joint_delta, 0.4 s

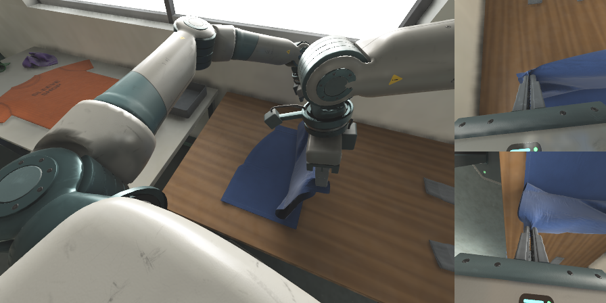R joints 111 9 -96 125 -69 97 13, 389 -53 1072, 6 -36 -93, 98 18 -1, 5. L joints 93 22 -106 69 -57 48 -46, 764 6 960, 11 -58 -81, -98 -18 0, 3. Torso joints 718. Base. Head 32 54. Camera 119 40 1433, 50 31 -81, 53 -85 0

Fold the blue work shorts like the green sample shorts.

R548573500524533510445495 L500485511494503489508502 B500500500
